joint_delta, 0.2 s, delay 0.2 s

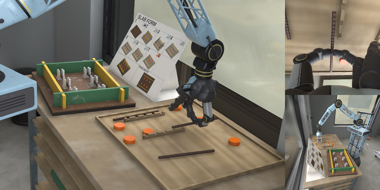R joints 25 54 7 90 -5 36 -88, 755 -239 845, 2 5 -100, 32 95 5, 2, tips 0 -15 158, 30 116 164, 0 11 160, -30 116 163. Torso joints 571. Camera -492 -1059 1556, 70 60 -39, 67 -74 6

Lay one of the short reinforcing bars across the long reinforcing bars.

R465451511554511494543498t500507496i500501498m500489494r500497502
